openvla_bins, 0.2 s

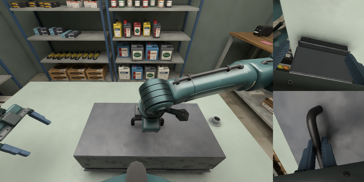R 39 105 432, 0 45 89, -1 89 -45, 13. L -358 162 420, 57 64 53, 1 -64 77, 108. Base. Head 0 40. Camera 544, 0 -77 -64

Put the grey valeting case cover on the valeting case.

127 133 132 128 128 128 0 128 128 128 128 128 128 250 128 128 128 128 128
